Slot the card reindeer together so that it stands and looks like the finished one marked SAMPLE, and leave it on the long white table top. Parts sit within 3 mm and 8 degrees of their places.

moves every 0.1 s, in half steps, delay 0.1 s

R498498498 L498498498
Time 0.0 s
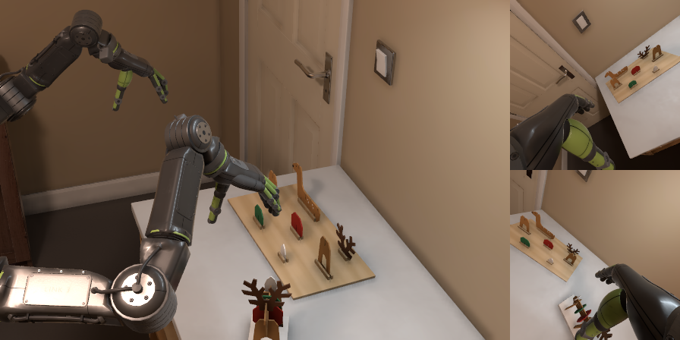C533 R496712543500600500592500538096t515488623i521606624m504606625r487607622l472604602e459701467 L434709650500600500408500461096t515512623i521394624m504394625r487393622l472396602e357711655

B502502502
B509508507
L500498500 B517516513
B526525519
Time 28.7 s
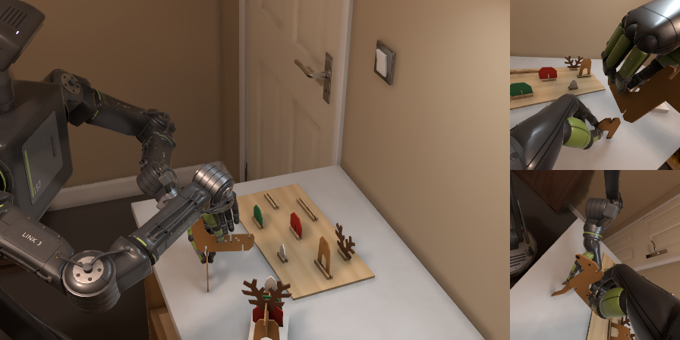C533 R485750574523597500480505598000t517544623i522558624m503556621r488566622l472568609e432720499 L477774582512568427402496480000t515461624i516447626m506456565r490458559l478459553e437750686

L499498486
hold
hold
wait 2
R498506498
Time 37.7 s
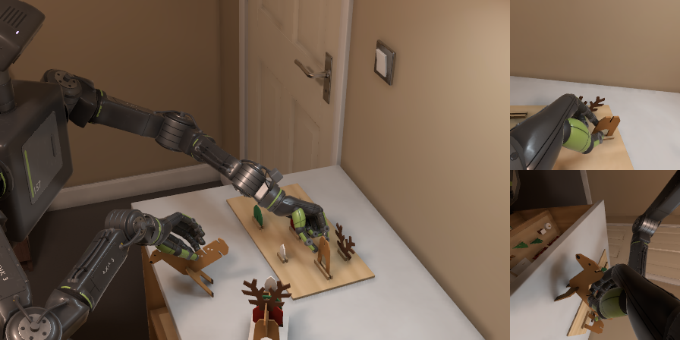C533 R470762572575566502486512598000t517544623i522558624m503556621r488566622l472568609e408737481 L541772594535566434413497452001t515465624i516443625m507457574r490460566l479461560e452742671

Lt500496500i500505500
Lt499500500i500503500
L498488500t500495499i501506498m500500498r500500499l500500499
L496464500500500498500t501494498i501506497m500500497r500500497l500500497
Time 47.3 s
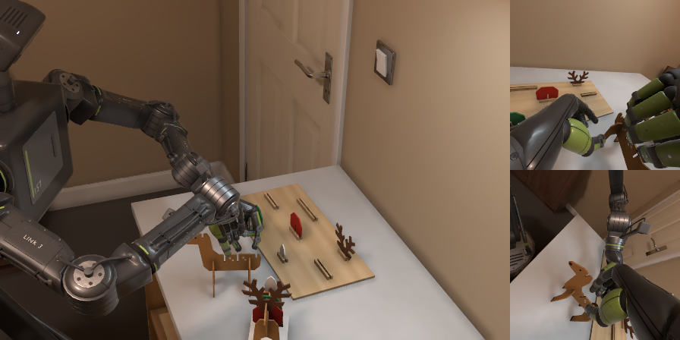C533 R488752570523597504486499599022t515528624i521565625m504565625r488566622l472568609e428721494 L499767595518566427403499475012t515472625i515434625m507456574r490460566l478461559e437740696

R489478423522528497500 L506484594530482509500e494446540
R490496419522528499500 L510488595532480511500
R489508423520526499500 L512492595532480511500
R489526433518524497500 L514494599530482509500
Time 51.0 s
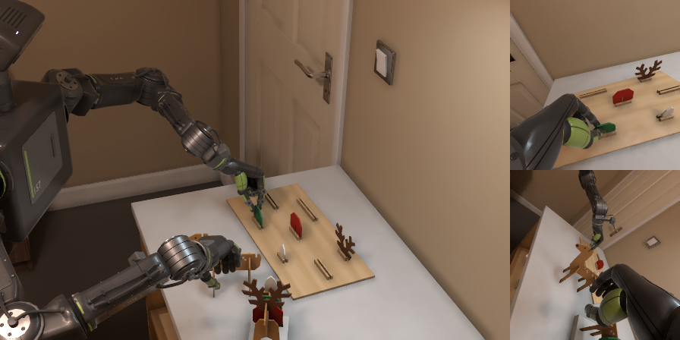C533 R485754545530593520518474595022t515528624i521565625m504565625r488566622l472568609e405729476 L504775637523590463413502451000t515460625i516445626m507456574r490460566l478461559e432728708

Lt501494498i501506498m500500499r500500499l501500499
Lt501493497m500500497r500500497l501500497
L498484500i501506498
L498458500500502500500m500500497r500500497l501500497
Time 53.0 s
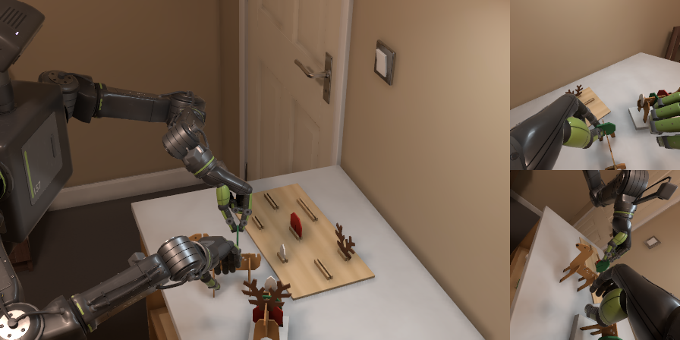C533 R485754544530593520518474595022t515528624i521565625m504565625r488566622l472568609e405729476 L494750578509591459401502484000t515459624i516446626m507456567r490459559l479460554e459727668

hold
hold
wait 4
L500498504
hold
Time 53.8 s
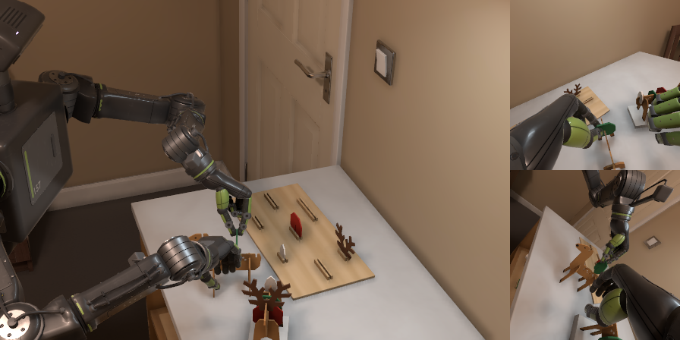C533 R485754544530593520518474595022t515528624i521565625m504565625r488566622l472568609e405729476 L494750578508591459401502485000t515459624i516446626m507456567r490459559l479460554e459727668

hold
hold
L498514502498498496500
L498530502498496494500e494514506
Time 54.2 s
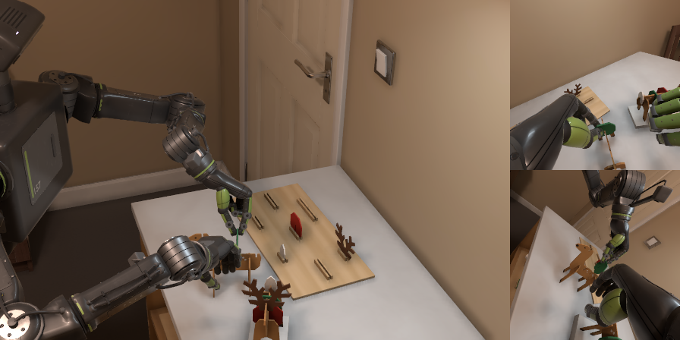C533 R485754544530593520518474595022t515528624i521565625m504565625r488566622l472568609e405729476 L494751578509590458401503484000t515459624i516446626m507456567r490459559l479460554e459728669

L498530502
L498518502
L498508502
L498502502
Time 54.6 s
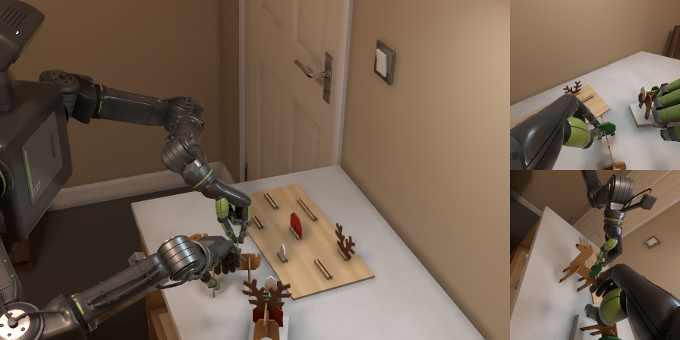C533 R485754544530593520518474595022t515528624i521565625m504565625r488566622l472568609e405729476 L494756578511590458402504483000t515459624i516446626m507456567r490459559l479460554e458730669

hold
hold
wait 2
L498500500
L498504500
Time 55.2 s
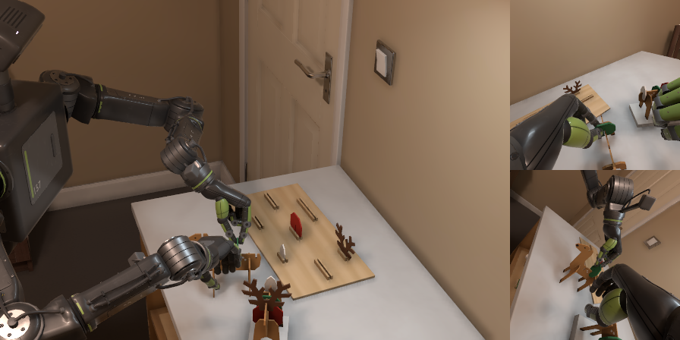C533 R485754544530593520518474595022t515528624i521565625m504565625r488566622l472568609e405729476 L494756578511590458402504483000t515459624i516446626m507456567r490459559l479460554e458730669

L498508500
L498508502
L498510502
L498510502
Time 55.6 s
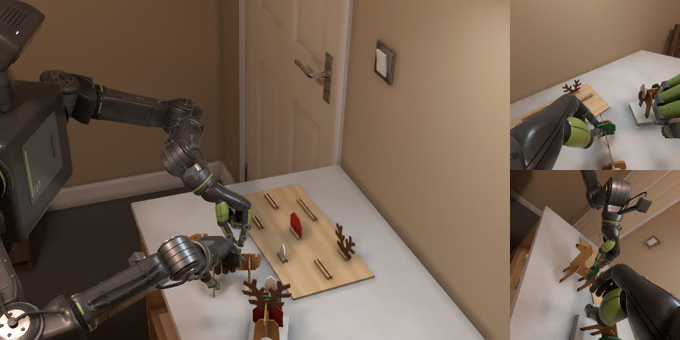C533 R485754544530593520518474595022t515528624i521565625m504565625r488566622l472568609e405729476 L494759578511590458402504483000t515459624i516446626m507456567r490459559l479460554e457732669

L498508502
L498508502
L500510502
L500510502
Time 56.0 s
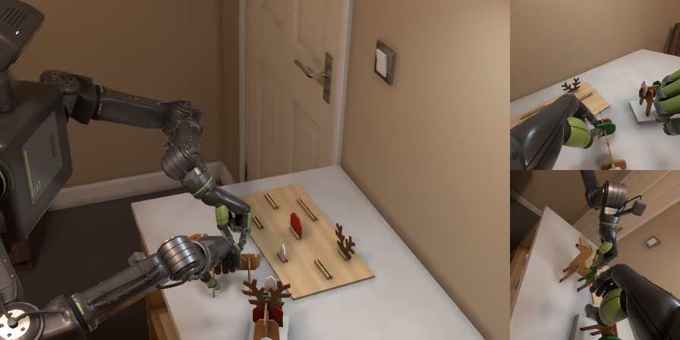C533 R485754544530593520518474595022t515528624i521565625m504565625r488566622l472568609e405729476 L494761578511590458402504483000t515459624i516446626m507456567r490459559l479460554e457733669

L498510502
L498510502
L498508502
L498504502
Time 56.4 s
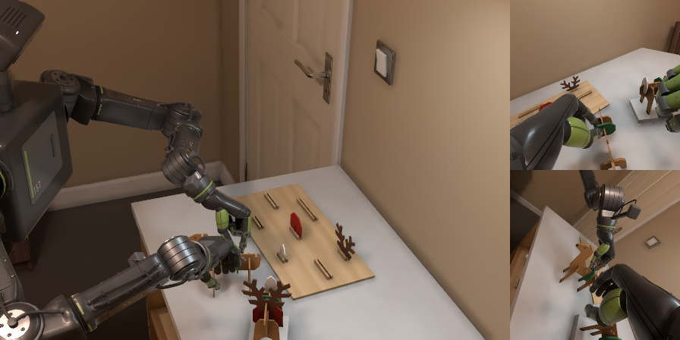C533 R485754544530593520518474595022t515528624i521565625m504565625r488566622l472568609e405729476 L494764578511590458402504483000t515459624i516446626m507456567r490459559l479460554e456734670

hold
hold
Lt501495499r500499499
Lt500498499i500502499
Lt500501500i500499500r500501500
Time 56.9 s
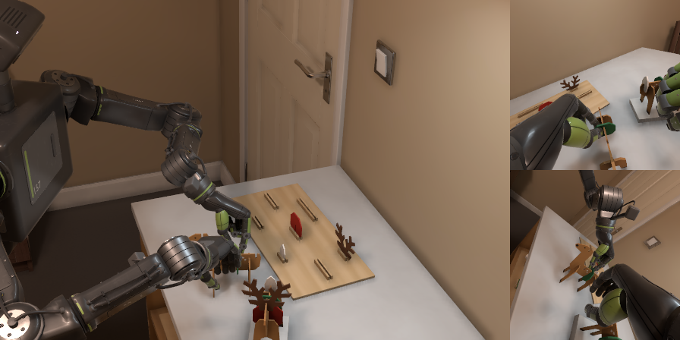C533 R485754544530593520518474595022t515528624i521565625m504565625r488566622l472568609e405729476 L494764578511590458402504483000t515460624i516445626m507456567r490458559l479460554e456734670

Lt500503500i500497500r500501501
Lt500504500i499495500
Lt500507500i499494500m500500502r500500502l500500502
Lt500505500m500499503l500501504
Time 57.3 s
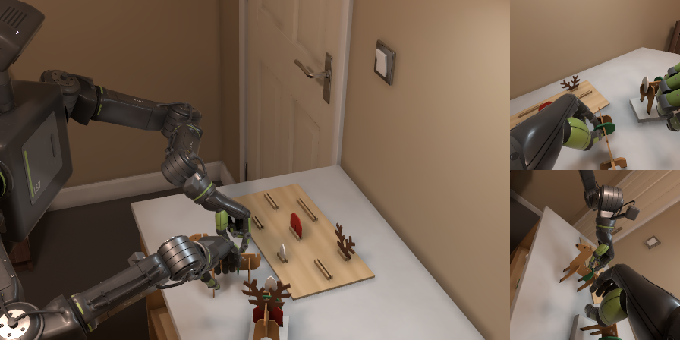C533 R485754544530593520518474595022t515528624i521565625m504565625r488566622l472568609e405729476 L494764578511590458402504483001t515464624i516441625m507456567r490459560l479460555e456734670

Li500498500m500499504r500500502l500501504
Lm500500502r500500502
Lm499500502r500500502l500500502
Lm499500502r500500502
Lr500500502
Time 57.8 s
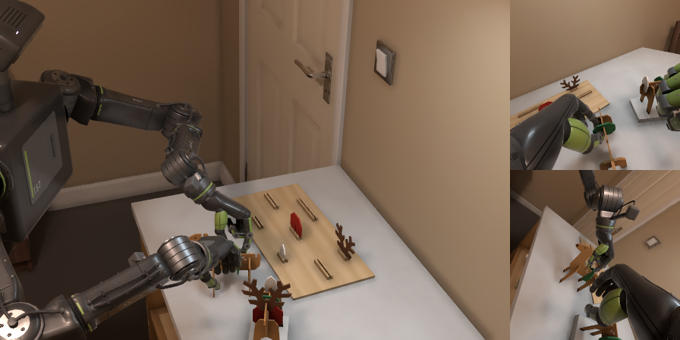C533 R485754544530593520518474595022t515528624i521565625m504565625r488566622l472568609e405729476 L494764578511590458402504483005t515467624i516439625m506455572r490460564l478461559e456734670

Lm500500502r500500502
hold
L502472504498498498500m500501501
L505442512m500501501e510470506
L522442539496494500500e503468532
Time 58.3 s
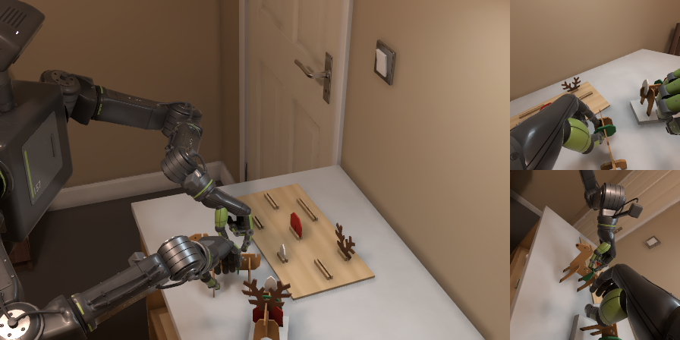C533 R485754544530593520518474595022t515528624i521565625m504565625r488566622l472568609e405729476 L495758579512590458402505482005t515467624i516439625m506456574r490460565l478461559e457731670

L543466572492490500500e485480559
L554488590490486500500e473492573
L558496597488484499500e467494571
L558502595486482497500e463498566
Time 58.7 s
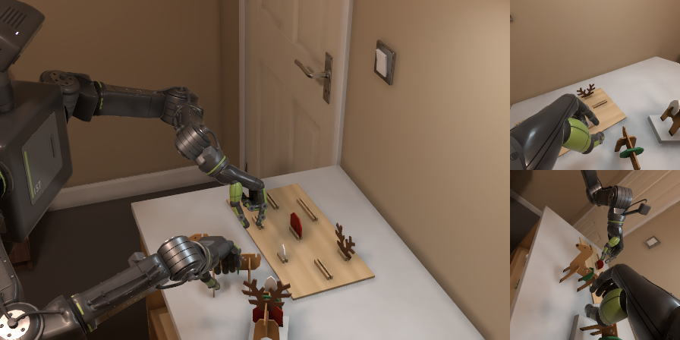C533 R485754545530593520518474595022t515528624i521565625m504565625r488566622l472568609e405729476 L506754597517587453404503472005t515467624i516439625m506456574r490460565l478461559e452728684

L556506593486480497500e463498558
L554512590488480497500e464500550
L554516590488482497500e466500545
L552526586488484497500e468502537
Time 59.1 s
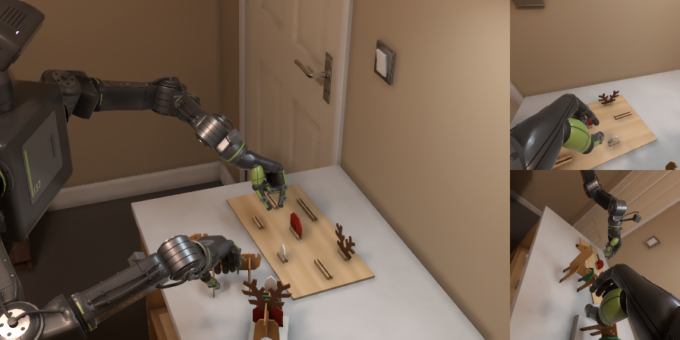C533 R485754545530593520518474595022t515528624i521565625m504565625r488566622l472568609e405729476 L518756616525582448409502459005t515467624i516439625m506456574r490460565l478461559e444728696

L549538580490484500500e473508527
L534542556492488500500e481510515
L517544529496494498500
L506528510498496498500
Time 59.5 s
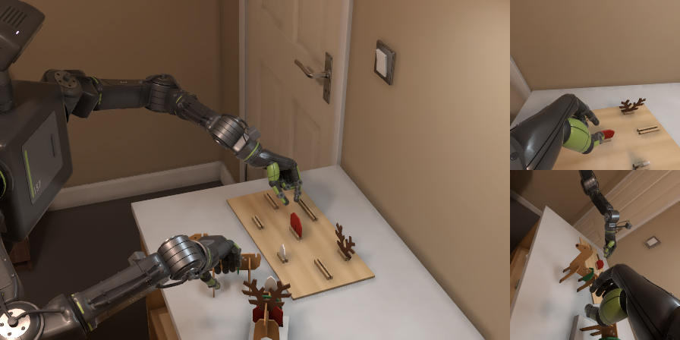C533 R485754545530594519518475595022t515528624i521565625m504565625r488566622l472568609e405729476 L526765629530578445413500452005t515467624i516439625m506456574r490460565l478461559e439730700

L498510502
hold
hold
hold
